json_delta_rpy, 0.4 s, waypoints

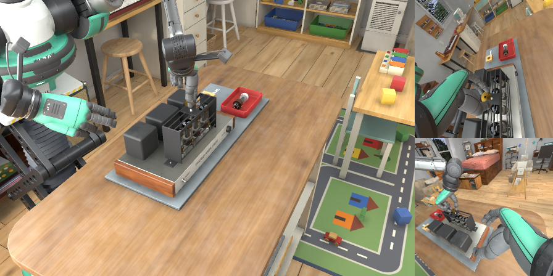R 452 -100 270, -20 68 -70, 96 29 0, 65, tips 15 7 124, 24 87 125, 6 87 125, -10 40 66, -22 39 60. L 511 164 206, -1 0 -100, 58 -81 0, 18, tips 15 -28 124, 23 -60 125, 6 -63 125, -10 -43 56, -22 -42 51. Base. Camera 1071 -517 738, -47 64 -60, 81 59 0

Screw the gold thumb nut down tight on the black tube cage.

{"right": {"position": {"x": 0.1, "y": 0.2, "z": 0.0}, "grip": 0.69, "thumb": {"thumb_x": -0.1, "thumb_y": 0.2, "thumb_z": 0.0}, "index": {"index_x": -0.1, "index_y": 1.0, "index_z": 0.0}, "middle": {"middle_x": 0.0, "middle_y": 0.2, "middle_z": 0.0}, "ring": {"ring_x": 0.0, "ring_y": 0.0, "ring_z": 0.1}, "little": {"little_x": 0.2, "little_y": 0.0, "little_z": 0.1}}, "left": {"position": {"x": 0.7, "y": 0.5, "z": -11.7}, "rotation": {"roll": -0.1, "pitch": 0.0, "yaw": -0.1}, "grip": 0.03, "thumb": {"thumb_x": 0.1, "thumb_y": -9.5, "thumb_z": -2.2}, "index": {"index_x": -0.6, "index_y": 3.8, "index_z": -1.1}, "middle": {"middle_x": -0.2, "middle_y": 6.5, "middle_z": -2.6}, "ring": {"ring_x": -0.1, "ring_y": -0.3, "ring_z": -0.1}, "little": {"little_x": 0.4, "little_y": 0.0, "little_z": -0.1}}, "base": {"forward": 0.2, "left": 0.0, "turn_left": 0.0}}
